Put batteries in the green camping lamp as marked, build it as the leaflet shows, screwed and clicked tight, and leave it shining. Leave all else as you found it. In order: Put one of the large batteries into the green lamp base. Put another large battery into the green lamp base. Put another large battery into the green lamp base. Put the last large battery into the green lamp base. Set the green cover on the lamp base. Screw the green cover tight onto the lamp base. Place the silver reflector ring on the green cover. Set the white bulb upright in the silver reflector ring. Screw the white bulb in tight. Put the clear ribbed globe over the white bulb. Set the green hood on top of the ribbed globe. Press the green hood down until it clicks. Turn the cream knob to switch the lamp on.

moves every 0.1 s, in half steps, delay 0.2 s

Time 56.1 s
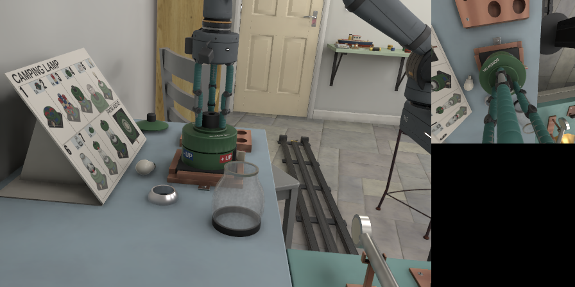C520 R503569480500600501573500568047e561484473

R500500500500392500500e498494504
R500500500500392500500
R501500498500392500500
R499500502500392500500
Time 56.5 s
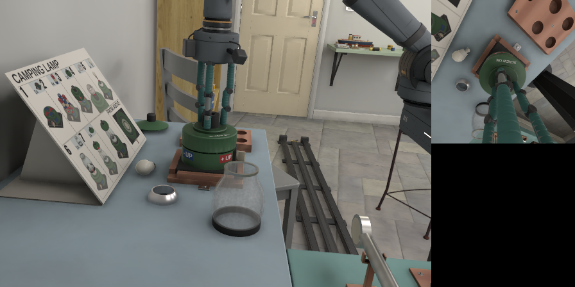C520 R503569480500600500501500600047e561482474

R499500502501392498500
R500500500501394498500
R501500498500394500500
R500500500500392500500
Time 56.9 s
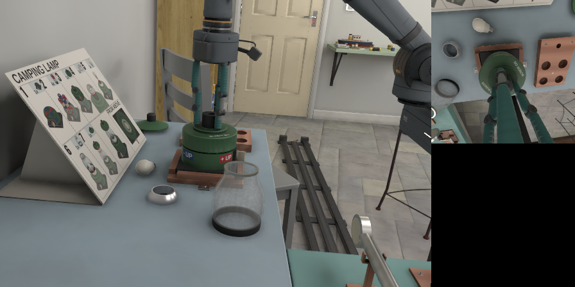C520 R503569480500600500421500561047e560480476

R499500502500392500500e497498505
R500500500501392498500
R501500498501394498500
R500500500500400500481
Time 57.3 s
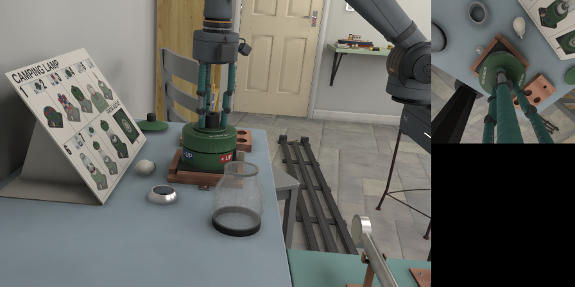C520 R503569481500600500400500494047e560479477

R499500502498438499500
R500500500500486500500
R501500498500542500500
R500500500500584500500
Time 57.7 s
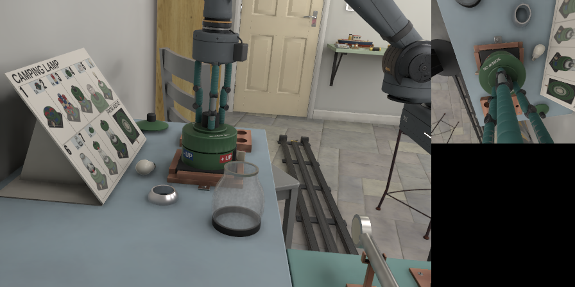C520 R503569480500600500419500441040e560478479

R500500500500600500500
R500500500500602500500
R500500500500602500500
R500500500499602502500e505510487
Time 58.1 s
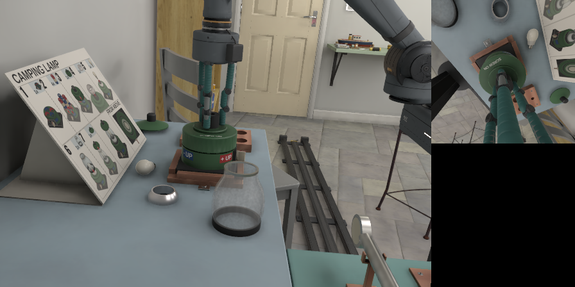C520 R503569480500600500400500497039e560479478

R500500500499602502500
R500500500499602502500
R500500500499602502500
R500500500501600503500
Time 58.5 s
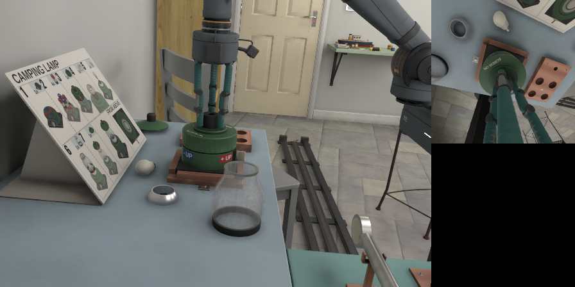C520 R503569480500600500434500575039e560481475

R500500500502600501500
R500500500502602501500
R500500500502602501500
R500500500502602501500
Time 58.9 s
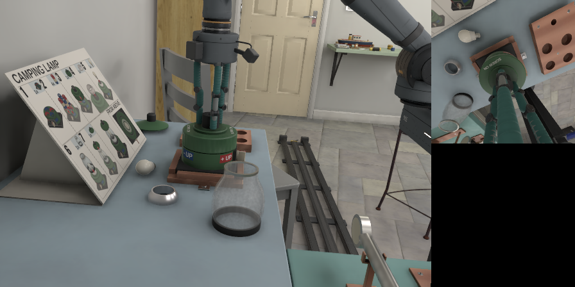C520 R503569480501600500505500600039e560483474

R500500500502602501500e504516488
R500500500502600501500
R500500500502600501500
R500500500502602501500
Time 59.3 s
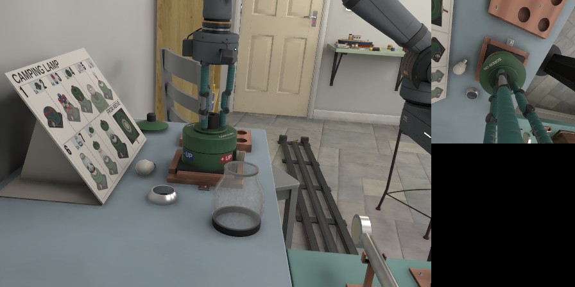C520 R503569480500600499567500575039e561486473

R500500500502602501500
R500500500502602501500
R499500502502602501500
R499500502502602501500
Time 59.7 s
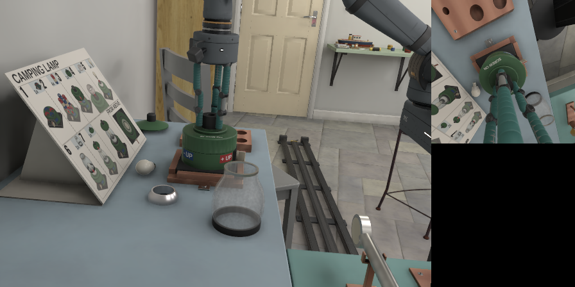C520 R503569480500600499600500507039e561488472

R499500502502600501500e499522493
R499500502503602499500
R499500502502602501500
R499500502500602500500
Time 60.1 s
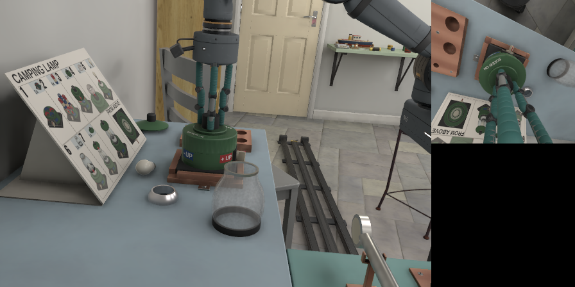C520 R503570480500600499569500428039e561492471

R499500502501602498500
R499500502500596500500
R499500502500568500500
hold
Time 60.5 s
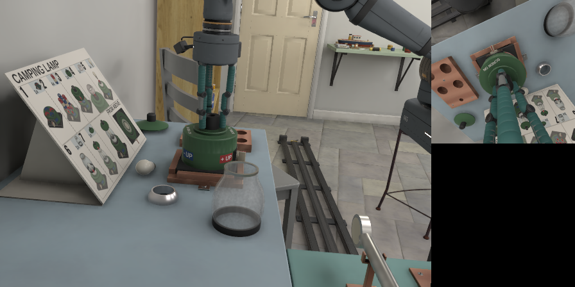C520 R503570480500600500506500400040e561494470

R499500502500512500500
hold
hold
hold
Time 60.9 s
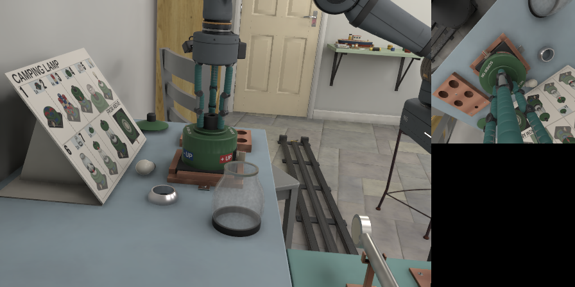C520 R503570480500600500497500400039e561494470

hold
hold
hold
hold
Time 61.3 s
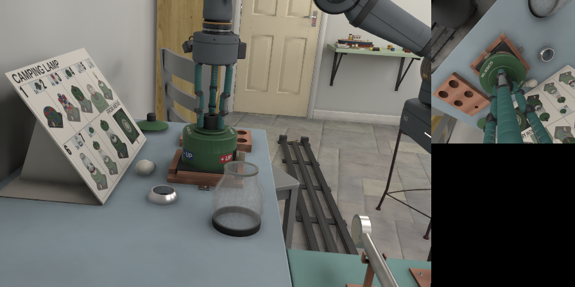C520 R503570480500600500496500400038e561494470

hold
hold
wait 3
R499500502500510500514
hold
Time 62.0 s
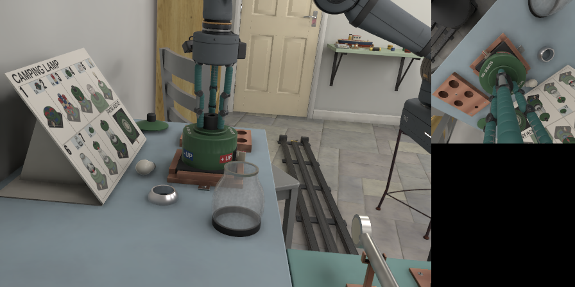C520 R503570480500600500496500400038e561494470

hold
hold
hold
hold
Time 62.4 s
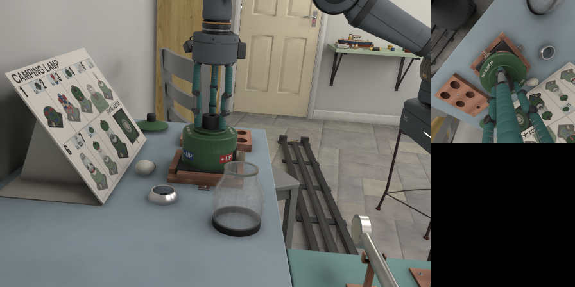C520 R503570481500600500492500400053e561495471

R500494500
R500478500
R499464497500498500500
R497458494502492501500
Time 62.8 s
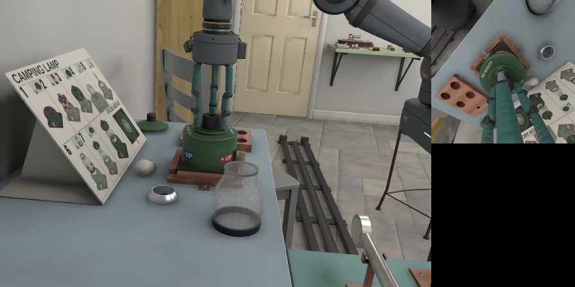C520 R503569480500600500492500400053e561494471

R491462486502484501519
R487476477502476501500
R481488467501466503500
R477492454501454503500
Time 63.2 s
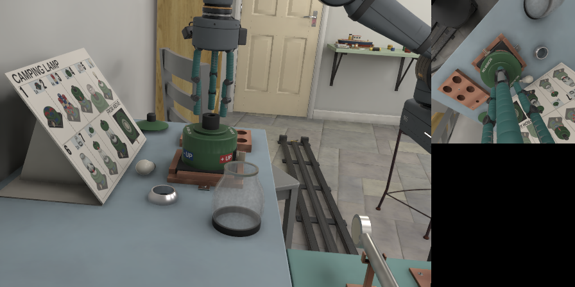C520 R502560478499600501501501400056e560490470

R474492450503448504500
R475494453503452504500
R478498461501458503500
R483506468501462503500
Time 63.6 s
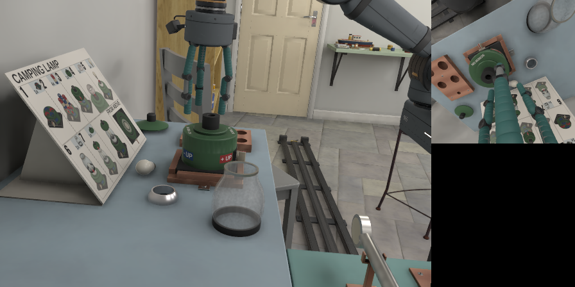C520 R496558467496600502539503408072e558490465

R484516471503462504500
R482528466503452504500
R480542460503440504500e496524478
R477558458502428505500
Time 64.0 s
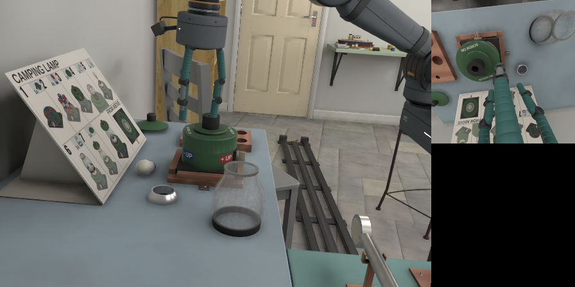C520 R493560461494600502562505422072e556492462

R474568455503422506500
R474572455505420507500
R476568456503422506500
R479560462502432505500
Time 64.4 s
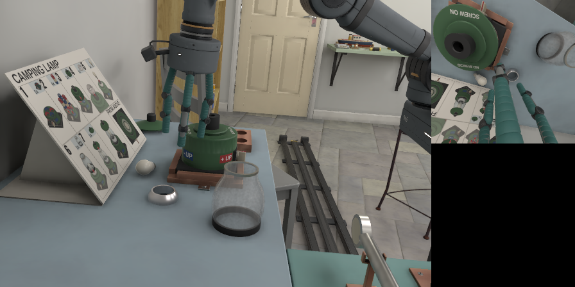C520 R488574452490600501594509467072e553499457

R483550473502444505500
R487536477502458505500
R491524484501472503500
R495514488499484502500
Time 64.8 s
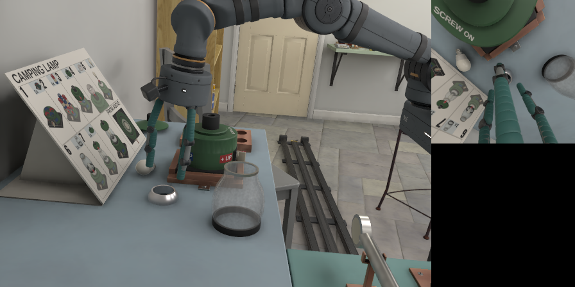C520 R484586444487599497598513515072e551505455

R495508497499492502500
R499504497500496500500
R501502498500498500500
hold
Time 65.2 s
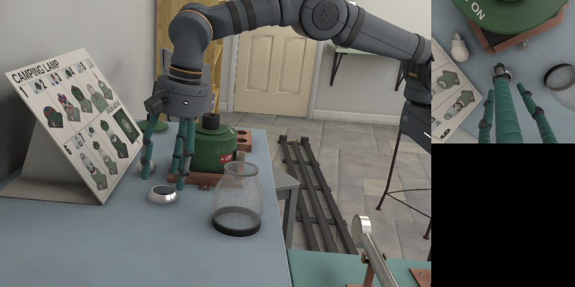C520 R483589442487599496596514526072e550506454

hold
R499512497
R501524494
R499532493
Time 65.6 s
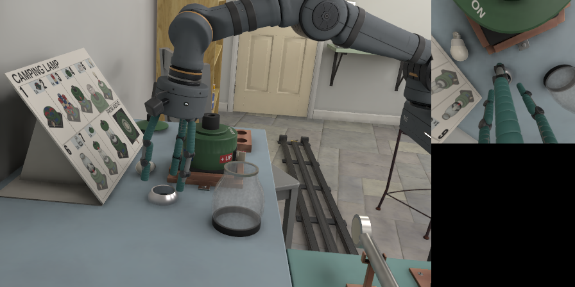C520 R483590442487599496595514526072e550507454

R497530496
R497522501
R497514501500500500480
R498506499
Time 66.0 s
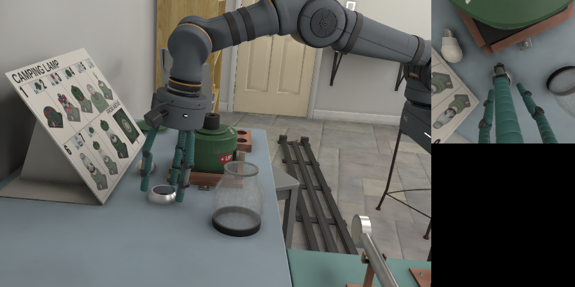C520 R483596441487599496595514526072e549510453

R500504500
R500502500
hold
hold
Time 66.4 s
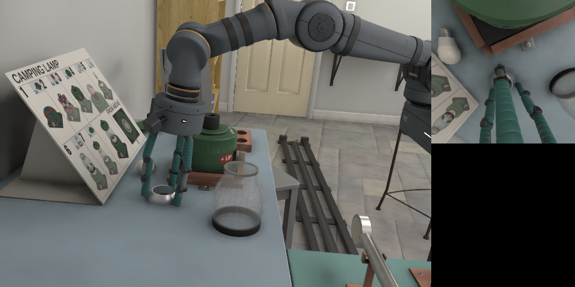C520 R483598441487599496595514526061e549511453

hold
hold
hold
hold
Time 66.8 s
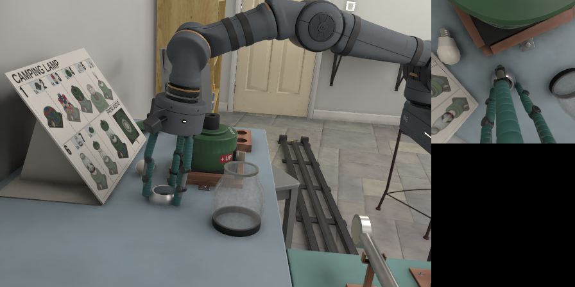C520 R483597441487599496595514526060e549511453

hold
R501484503
R503466506
R512444520500504500500
R520430535500508500500e525450513
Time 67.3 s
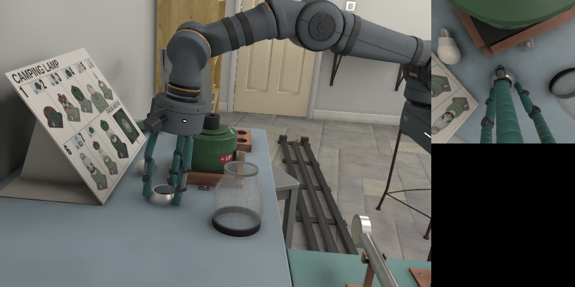C520 R483595441487599496595514527060e550508454

R524418544500510500500
R528416546501510498500
R528414549501510498500
R531418553501510498500
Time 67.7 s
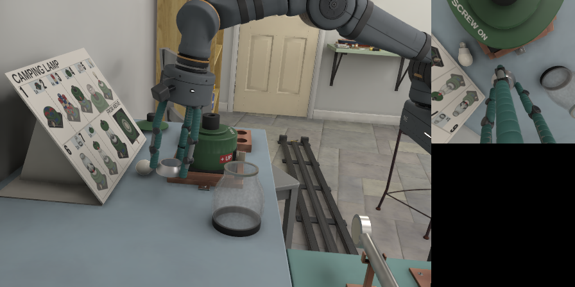C520 R487579449485599496597515521060e556496457

R535428562501510498500
R540442571501510498500
R544462580499510497500
R545478582499510497500
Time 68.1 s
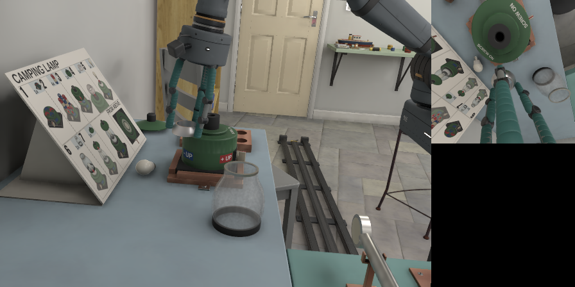C520 R494563461485599498598515514060e565483463

R540490571501508498500
R531500553501506498500
R517508527501504498500
R505512512
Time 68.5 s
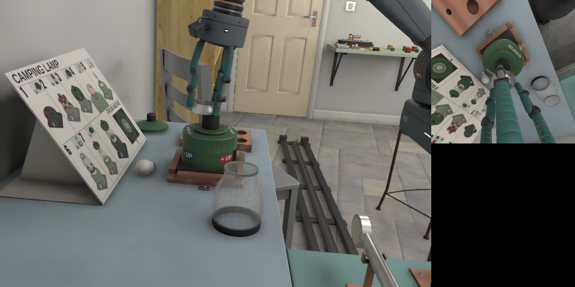C520 R503559479485599498599515507060e571477470

R500510504
hold
hold
hold
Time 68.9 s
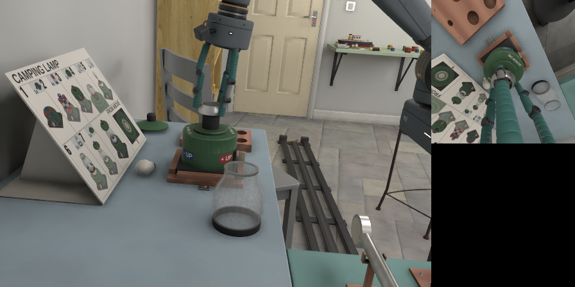C520 R504560480486599499599514506060e571478471

R500512500
R500524500
R500532500
R500534500
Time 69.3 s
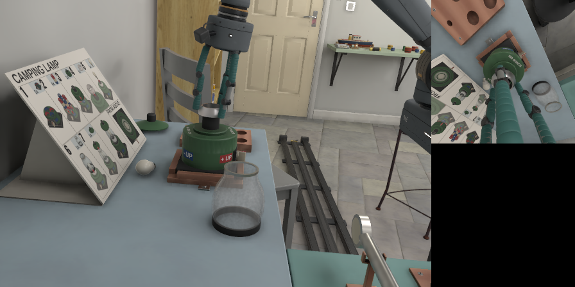C520 R504564480486599499599514506060e571479470

R500530500e497518496
R500522500
R500510500
R500504500
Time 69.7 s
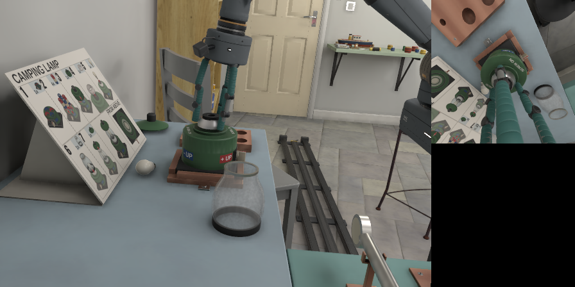C520 R504569480486599499599514506060e570482470

hold
hold
R500502500500500500510
R500502500500500500507
hold
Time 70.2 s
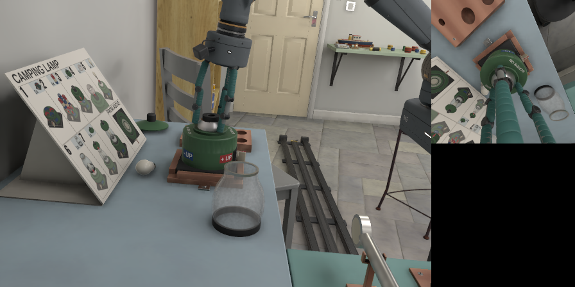C520 R504570480486599499599514506060e570482470

hold
R500490500
R498476499
R496462498502498501500
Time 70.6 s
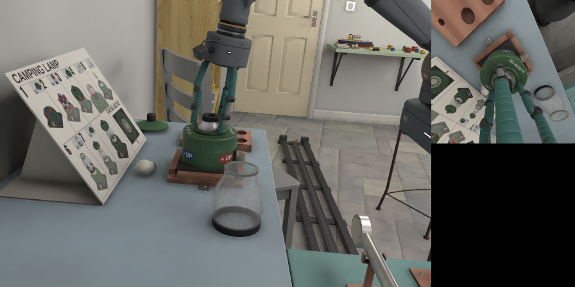C520 R504569480486599499599514506067e570482470

R492454498502494501500
R477458492502486501482
R458476489504476502500
R445490484505470503500
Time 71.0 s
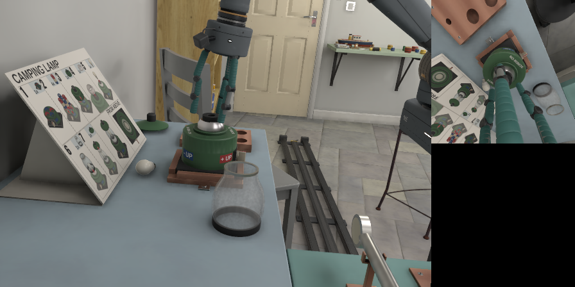C520 R503561480485599499598515510067e570479470

R441494483505466503500
R441494483504466505500
R443494483504468505500
R449500485504468505500
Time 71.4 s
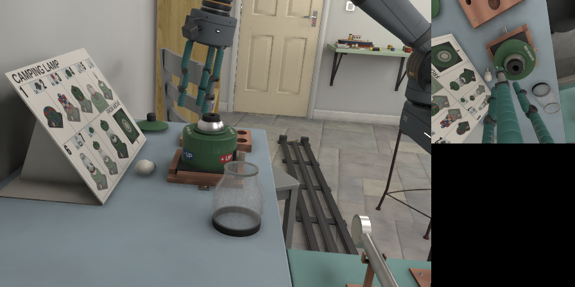C520 R489558476484599500592515536049e560484471

R459512487503470506500
R467526489503470506500
R471538491504468505500
R472546492504468505500
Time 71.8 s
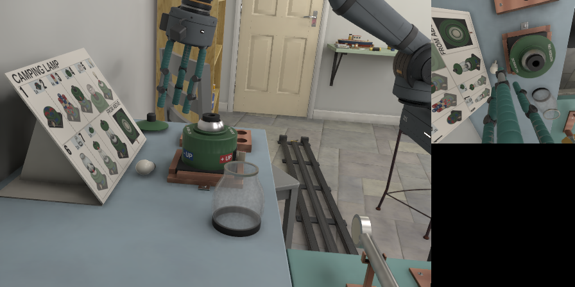C520 R480561473481598499580516557049e553490472

R474552493504466505500
R477554492504466505500
R477554492504466505500
R478552495506466506500
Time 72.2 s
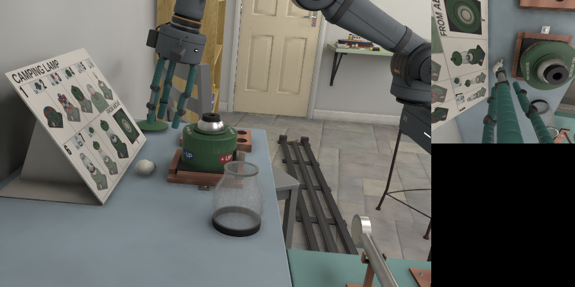C520 R475570472479598498565516574049e549496473

R480548494504470505500
R486538493503476504500
R488524496503484504500
R493514501501492503500
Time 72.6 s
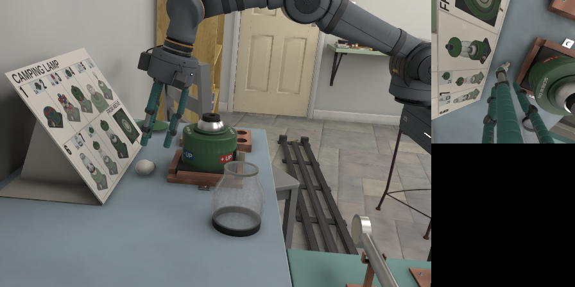C520 R471581470477597496545514588049e546502473

R498508499
R500502500500498500500
R500500500
hold
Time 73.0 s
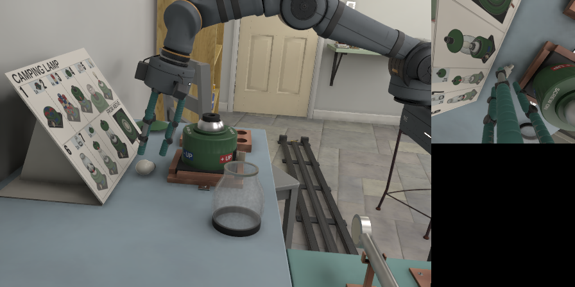C520 R470584470476597495539514591049e545503473

hold
hold
R496514498
R492532498
R490544497
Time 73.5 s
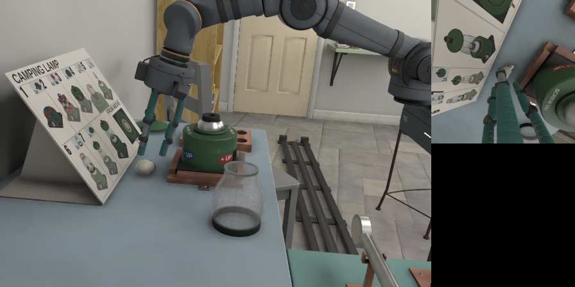C520 R470585470476597495539514591049e545504473

R490546497e493538496
R492534498
R495520497499500502480
R496510500
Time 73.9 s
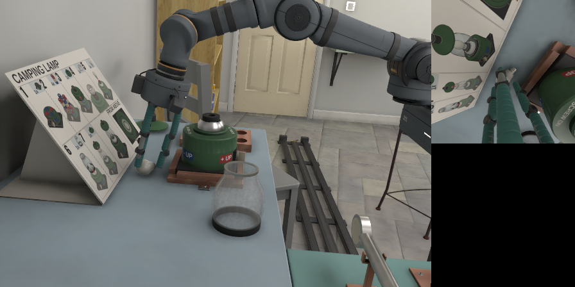C520 R468594469477597495539514591049e543511473

hold
R498500499
hold
hold
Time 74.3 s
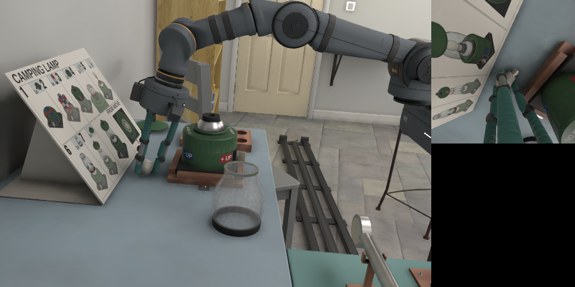C520 R467596469476597495539515591036e542512473

hold
R502482501500500500504
R504460502
R517438507492498502500
